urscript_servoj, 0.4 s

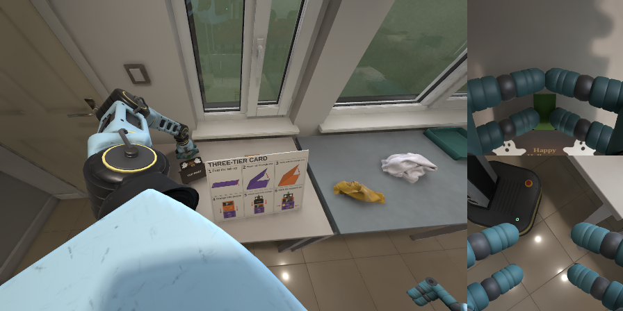R joints 21 78 -38 107 113 -75 -1, 356 -269 235, -17 60 -79, 96 28 0, 34, tips 19 -25 109, 19 25 109, -19 25 110, -19 -25 110. L joints 63 79 -123 64 -68 31 -42, 297 637 37, 5 11 -99, 94 -35 1, 0, tips 19 7 108, 19 -7 108, -19 -12 110, -19 12 110. Torso joints 832. Base. Head 46 52. Camera 98 56 745, 43 44 -79, 72 -69 0
servoj([0.3637, 1.3593, -0.6622, 1.8670, 1.9795, -1.3105, -0.0193]) # right
rq_move(178) # right
set_thumb([0.019, -0.025, 0.109]) # right
set_index([0.019, 0.025, 0.109]) # right
set_middle([-0.019, 0.025, 0.110]) # right
set_ring([-0.019, -0.025, 0.110]) # right
servoj([1.1055, 1.3730, -2.1397, 1.1162, -1.1926, 0.5474, -0.7293]) # left
rq_move(255) # left
set_thumb([0.019, 0.007, 0.108]) # left
set_index([0.019, -0.007, 0.108]) # left
set_middle([-0.019, -0.012, 0.110]) # left
set_ring([-0.019, 0.012, 0.110]) # left
set_torso([0.832])
set_base([0.000, 0.000, 0.0000])
set_head([0.8053, 0.9056])

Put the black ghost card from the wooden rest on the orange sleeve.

servoj([0.3577, 1.3734, -0.6609, 1.8907, 1.9822, -1.2960, -0.0096]) # right
rq_move(179) # right
set_ring([-0.019, -0.025, 0.109]) # right
servoj([1.0949, 1.3740, -2.1365, 1.1082, -1.1711, 0.5434, -0.7508]) # left
set_thumb([0.019, 0.006, 0.107]) # left
set_index([0.019, -0.006, 0.108]) # left
set_middle([-0.019, -0.007, 0.107]) # left
set_ring([-0.019, 0.007, 0.107]) # left
set_base([-0.016, 0.037, 0.1149])
